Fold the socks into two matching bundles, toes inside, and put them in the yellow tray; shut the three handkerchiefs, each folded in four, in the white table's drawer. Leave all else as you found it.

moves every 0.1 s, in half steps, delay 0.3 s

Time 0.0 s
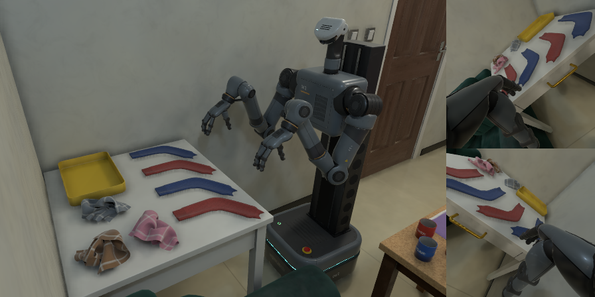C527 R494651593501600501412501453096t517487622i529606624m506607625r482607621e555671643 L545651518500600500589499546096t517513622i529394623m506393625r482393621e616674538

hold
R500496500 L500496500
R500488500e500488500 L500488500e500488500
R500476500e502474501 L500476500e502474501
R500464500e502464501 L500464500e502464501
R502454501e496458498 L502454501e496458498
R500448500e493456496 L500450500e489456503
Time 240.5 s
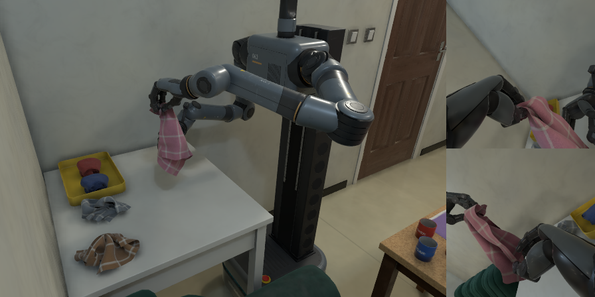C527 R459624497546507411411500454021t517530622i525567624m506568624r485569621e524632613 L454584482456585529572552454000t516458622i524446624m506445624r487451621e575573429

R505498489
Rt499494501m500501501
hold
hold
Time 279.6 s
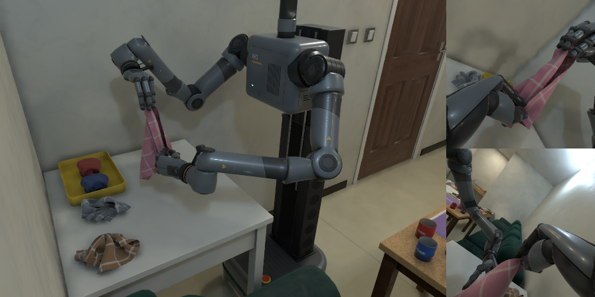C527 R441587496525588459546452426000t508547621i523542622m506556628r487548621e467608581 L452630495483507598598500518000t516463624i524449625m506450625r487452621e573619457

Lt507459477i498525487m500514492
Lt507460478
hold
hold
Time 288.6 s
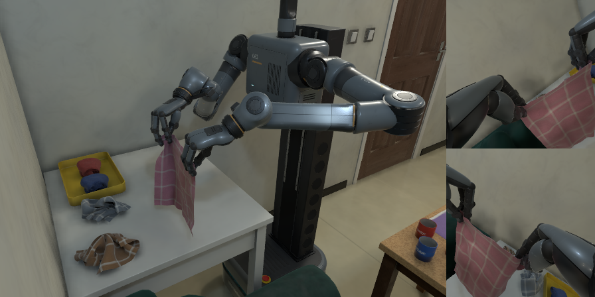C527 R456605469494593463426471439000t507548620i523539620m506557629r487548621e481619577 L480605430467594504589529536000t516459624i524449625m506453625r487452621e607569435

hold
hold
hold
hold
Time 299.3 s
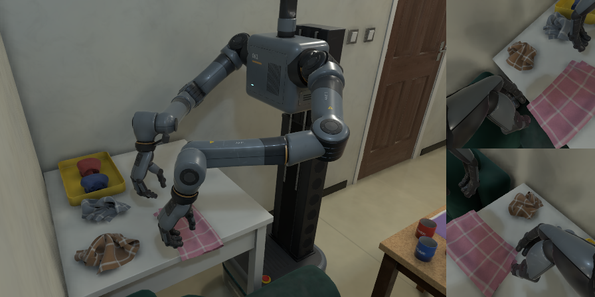C527 R445650470543589515435542436031t517523624i526571625m506571624r485571621e467600566 L475650419534591525587460527032t517477624i526429624m506429625r485429621e567586433

R487492513496502507500 L520502498486520522500
R484494514496502507500 L518504497487520520500r500499500
R484496514496502507500 L518506497487520520500
R485496512496502507500 L518506497485520521500
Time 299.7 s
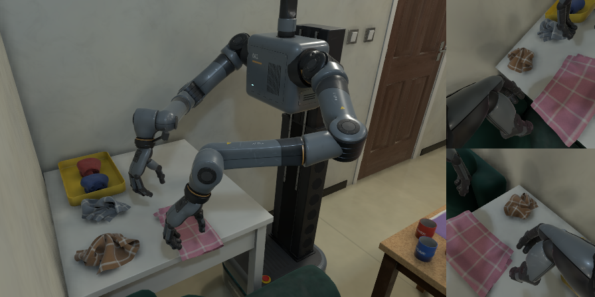C527 R442648473539591512432537436042t517518624i526576625m506576624r485576621e466602570 L479651418521597510596477517052t517487623i527419624m506419625r484419621e579586433

R485494512496504507500 L520506498485520521500
R487496513495504504500 L520506498487520520500
R484496514497502505500 L517506499487520520500
R484496514496502507500e492500521 L516508501485520521500
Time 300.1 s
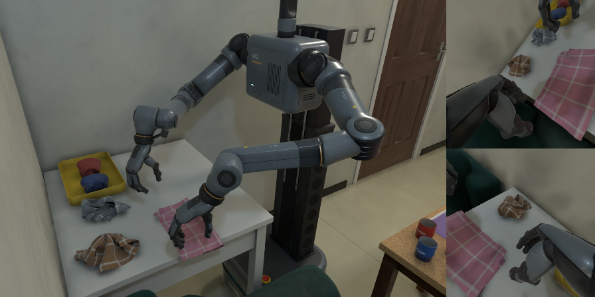C527 R439648475535593509430532437042t517518624i526576625m506576624r485576621e465603573 L482652417508600499600492506052t517488623i527419624m506419625r484419621e587585433

R485498512496502507500 L516510501485520521500
R484498514496502507500 L515510502487520520500
R487498513496502507500 L515510502487518520500
R485498512496502507500 L514510504486520522500
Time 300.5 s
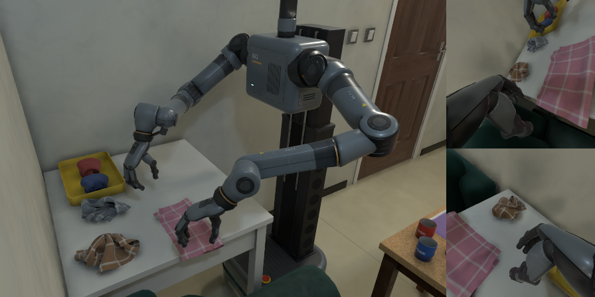C527 R435647479530595505427526437042t517518624i526576625m506576624r485576621e464603579 L485653416489599487599510488052t517488623i527419624m506419625r484419621e598583435

R485500512497502505500 L513510506487520520500
R489500510498502503500 L506510509494516517500e494460487
R490500508498502503500 L505508503501510514500e484440481
R491500506498502503500 L501506494500504512500e473438476
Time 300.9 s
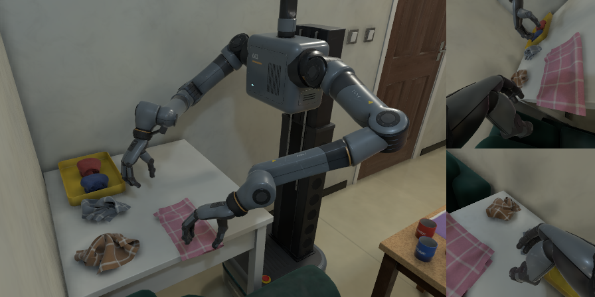C527 R432646481526597502425521437042t517518624i526576625m506576624r485576621e464604582 L488655417473594481594522474052t517488623i527419624m506419625r484419621e602581436

R492500505498502503500 L505506496500504512500
R491500506498502503500 L512506500504510517500
R489500510499502506500 L516510505510516522500
R487502513499504506500 L515516509510518525500
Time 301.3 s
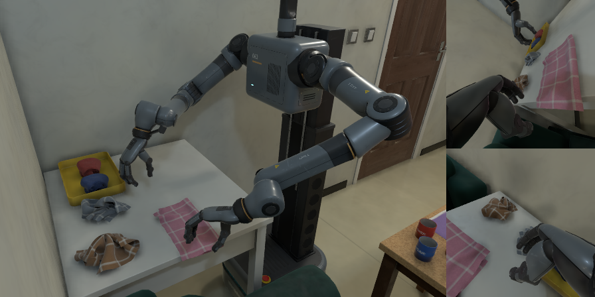C527 R430647483523597500423518439042t517518624i526576625m506576624r485576621e464605585 L488657417460590481589532467052t517488623i527419624m506419625r484419621e598568431

R485502512497504505500 L512522507509516527500
R484502511496504507500 L510522506508516526500
R483502513497504508500 L510522506507516528500
R484504514499502506500 L511524505508516529500
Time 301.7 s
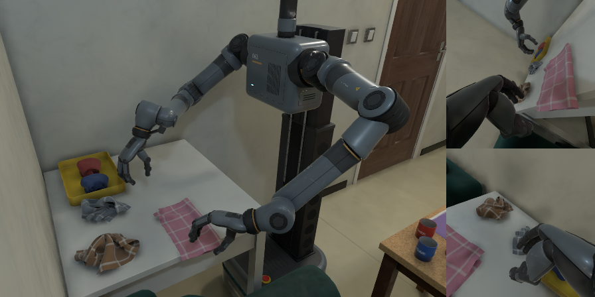C527 R427647485519598498421514440042t517518624i526576625m506576624r485576621e464606587 L491659418442581492577550460052t517488623i527419624m506419625r484419621e593568430

R485502512497502508500 L509524505508516529500
R485502512496504507500 L507524504507516528500
R484504514497504505500 L507526507507516528500
R484506514499504506500 L505524508507516528500
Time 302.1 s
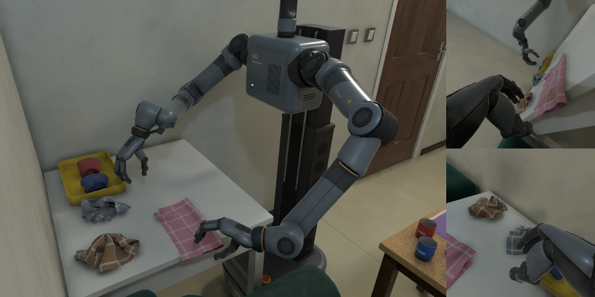C527 R424647487514599496419509441042t517518624i526576625m506576624r485576621e464606590 L492663419428570503561565456052t517488623i527419624m506419625r484419621e590576431

R484504511497504508500 L505526508508514526500
R486504510497502505500 L506524506507512523500
R490504508498502503500 L504518505506510518500
R494504506 L502510504503506511500
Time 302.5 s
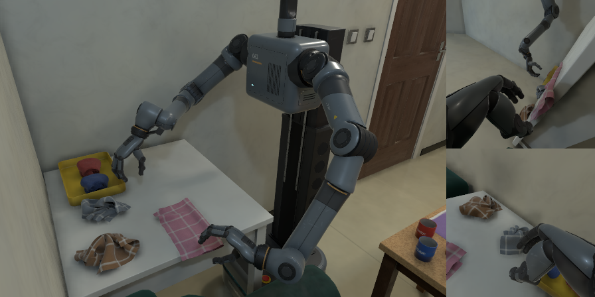C527 R420648490508599493417502444042t517518624i526576625m506576624r485576621e465608593 L494668421415550518538580453052t517488623i527419624m506419625r484419621e580594436

hold
hold
L498500499
L493506503
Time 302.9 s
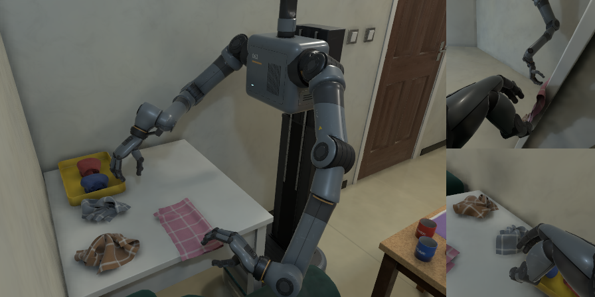C527 R418649492506599492417501445042t517518624i526576625m506576624r485576621e465608595 L494671422412542523528584454052t517488623i527419624m506419625r484419621e573603442

L488510509
L479512515499500502500
L471512520
L466508524
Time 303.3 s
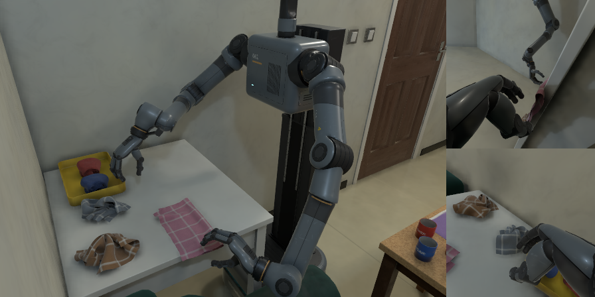C527 R418649491506599492417501445042t517518624i526576625m506576624r485576621e465608595 L493672423412542523528584454052t517488623i527419624m506419625r484419621e572605443

L468502525
L475500522
L482500515
hold
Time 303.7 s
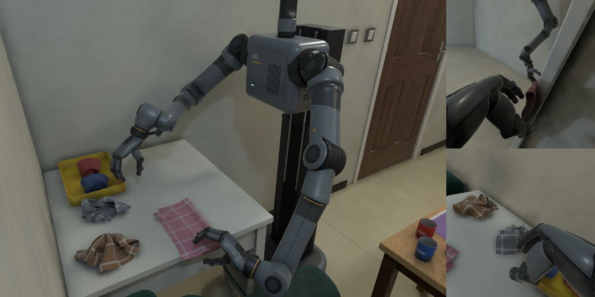C527 R418649491506599492417501445042t517518624i526576625m506576624r485576621e465608595 L486674428412541523527584453052t517488623i527419624m506419625r484419621e569606445

hold
hold
L501498498t500495500i500505500m500505500r500505500
hold
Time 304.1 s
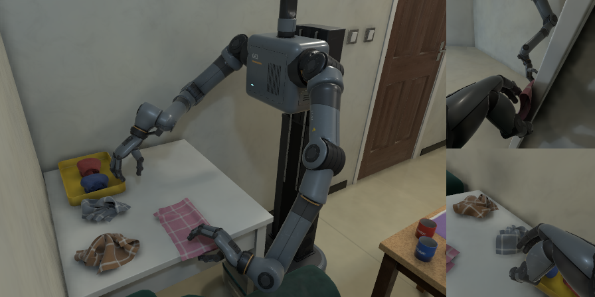C527 R418649491506599492417501445042t517518624i526576625m506576624r485576621e465608595 L484674430412541523527584453052t517488623i527419624m506419625r484419621e569606445

L502496497t500495500m500505500r500505500
Lt500496500i500504500m500505500r500505500
L502496497t500496500i500504500m500505500r500505500
L502496497t500496500i500504500m500505500r500505500
L502496497t500496500i500504500m500505500r500505500
